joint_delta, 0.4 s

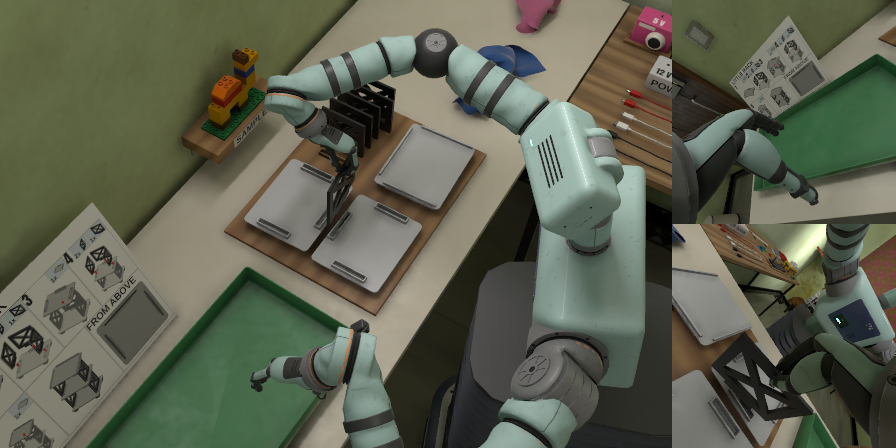R joints 105 53 -96 66 -98 142 -17, 507 -222 182, -8 8 -99, -99 10 8, 2, tips 13 33 105, 17 48 105, 4 47 106. L joints 52 75 -13 126 106 -115 89, 483 285 245, 0 0 -100, -100 0 0, 81, tips 13 10 103, 18 -89 104, 3 -90 105. Torso joints 191. Base. Camera 308 810 1478, 11 -57 -82, -98 -21 1

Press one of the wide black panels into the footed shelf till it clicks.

R428524617550573389737498t501514495i500493497m500494497 L500499500500499500500500 B500500500
